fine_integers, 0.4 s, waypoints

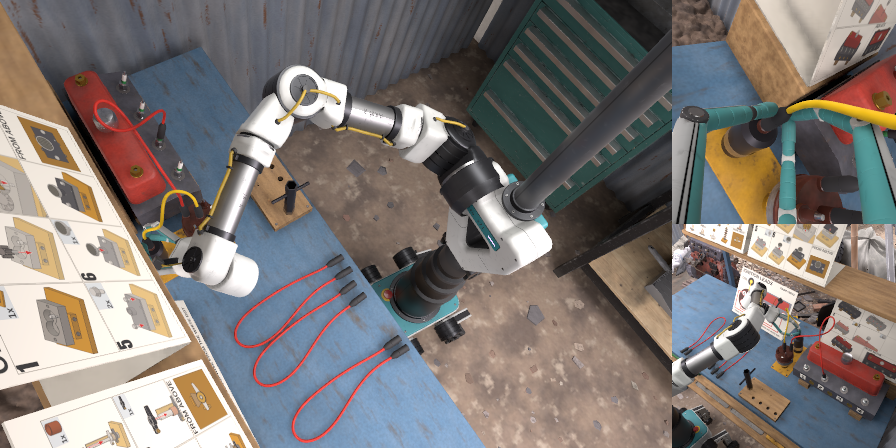R 732 -331 165, 43 -70 -57, -77 -61 16, 10, tips 0 -14 198, 6 9 198, -5 9 197. Camera 664 140 1218, -29 -28 -91, -87 47 13
73190,-33070,16535,21962,-9477,10290,1050,0,-1362,19776,629,856,19766,-536,926,19680

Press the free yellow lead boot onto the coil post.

73251,-33087,16841,22026,-9447,10203,3878,0,1700,18430,-2696,-1529,17752,2524,-1454,17848
